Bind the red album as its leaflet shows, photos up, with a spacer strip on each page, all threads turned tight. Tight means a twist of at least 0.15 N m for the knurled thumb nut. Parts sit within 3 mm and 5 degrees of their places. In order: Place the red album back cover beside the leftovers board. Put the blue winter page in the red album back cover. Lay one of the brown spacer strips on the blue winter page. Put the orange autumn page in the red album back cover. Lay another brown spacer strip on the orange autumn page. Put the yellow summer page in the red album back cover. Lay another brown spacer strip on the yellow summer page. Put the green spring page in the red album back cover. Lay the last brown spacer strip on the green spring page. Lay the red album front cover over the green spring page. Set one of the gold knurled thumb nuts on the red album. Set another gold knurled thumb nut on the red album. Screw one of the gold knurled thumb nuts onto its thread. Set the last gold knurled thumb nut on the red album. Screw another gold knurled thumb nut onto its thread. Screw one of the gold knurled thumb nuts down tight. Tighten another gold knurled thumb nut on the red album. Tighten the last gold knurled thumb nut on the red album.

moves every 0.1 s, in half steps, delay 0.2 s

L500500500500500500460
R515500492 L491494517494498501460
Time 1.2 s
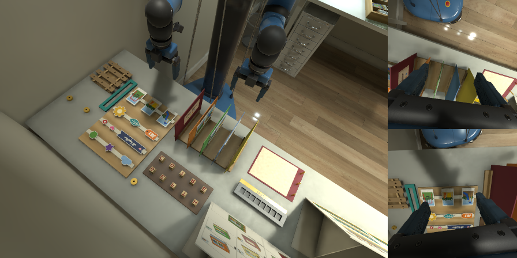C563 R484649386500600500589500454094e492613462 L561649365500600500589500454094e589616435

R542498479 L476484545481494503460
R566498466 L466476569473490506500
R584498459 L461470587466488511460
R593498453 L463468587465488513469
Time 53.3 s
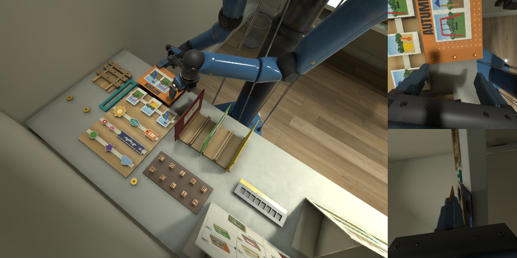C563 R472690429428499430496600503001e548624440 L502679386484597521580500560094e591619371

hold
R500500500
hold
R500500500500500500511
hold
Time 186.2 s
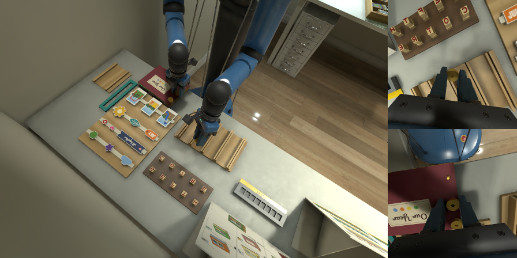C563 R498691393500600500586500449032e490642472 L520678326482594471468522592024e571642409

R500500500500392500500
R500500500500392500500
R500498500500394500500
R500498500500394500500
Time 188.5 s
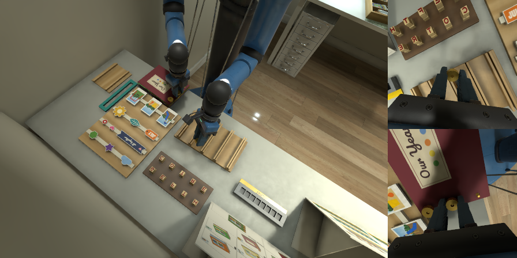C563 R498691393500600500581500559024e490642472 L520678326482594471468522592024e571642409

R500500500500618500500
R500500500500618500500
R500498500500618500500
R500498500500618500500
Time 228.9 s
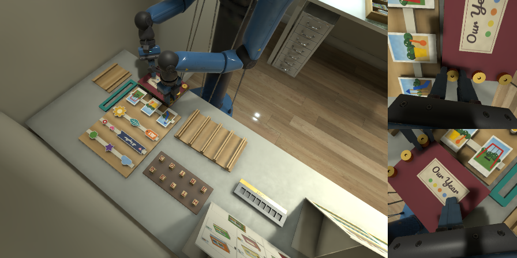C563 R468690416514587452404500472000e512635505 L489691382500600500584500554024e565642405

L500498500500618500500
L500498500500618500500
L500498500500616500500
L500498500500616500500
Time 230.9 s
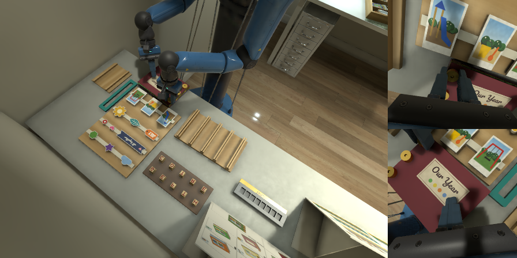C563 R468690416514587452404500472000e512635505 L490691382500600500419500559024e566642405

hold
hold
hold
hold
hold
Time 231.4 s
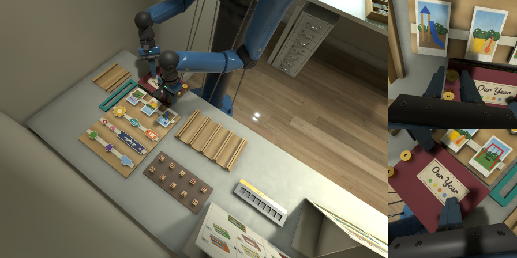C563 R468690416514587452404499472000e512635505 L490691382500600500423500564034e566642405

hold
L498502500
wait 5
R500484500500500500540 L500470500500500500526
R500456500500500500540 L498442498
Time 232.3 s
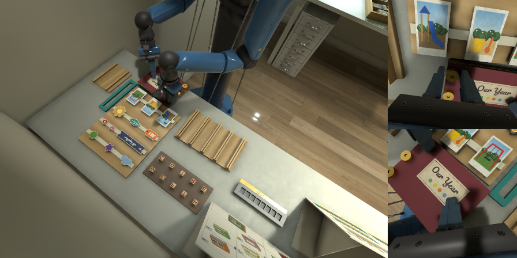C563 R468690416514587452404499472000e512635505 L489691382500600500423500564034e566642405

R500426500500500500540 L498432500
R502412500500500500540 L500436500
R502418500500500500540 L500460500
R500438500500500498532 L502488500500500498500
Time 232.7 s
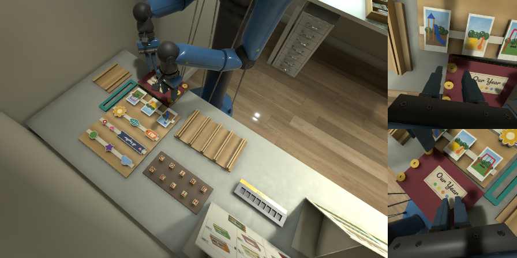C563 R468679416513587452404499472021e512635505 L489680382499600500423500564048e564642404

R498468498
R500490498
hold
hold
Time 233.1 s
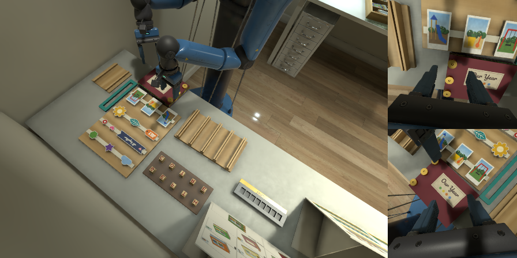C563 R468668416514587452404500472060e511636503 L489676382500600500423500564060e562642404

L500500500
hold
hold
hold
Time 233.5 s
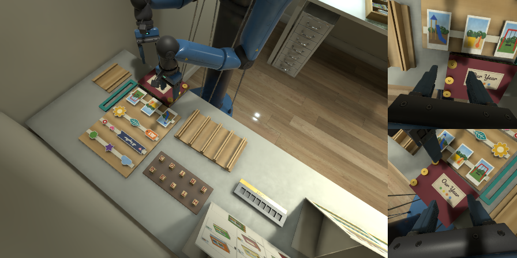C563 R469668416514587452404500472060e511636503 L489676382500600500423500564060e562642404

hold
hold
hold
hold
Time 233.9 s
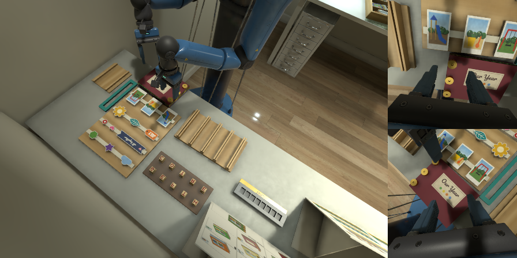C563 R469668416514587452404500472060e511636503 L489676382500600500423500564060e562642404

hold
hold
hold
hold
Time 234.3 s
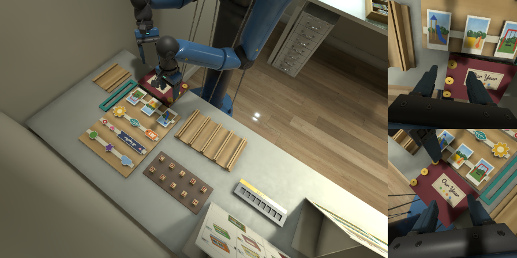C563 R469668416514587452404500472060e511636503 L489676382500600500423500564060e562642404

done
